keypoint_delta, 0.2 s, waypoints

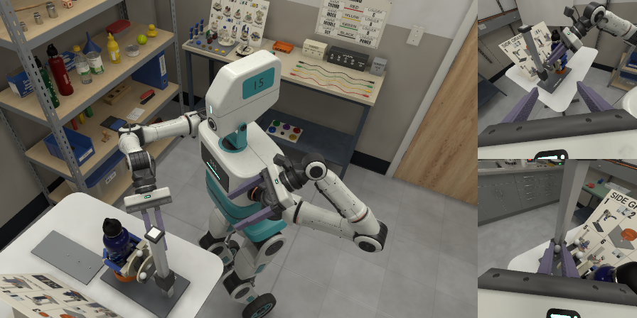R -192 933 537, 27 62 -74, -94 0 -35, 17. L 26 849 615, -80 57 -17, -20 1 98, 100. Base. Camera 1134, 3 72 70, 100 -4 0

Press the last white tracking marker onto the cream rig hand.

R501518500482500494514500506 L501500498501500504499500503 B500500500
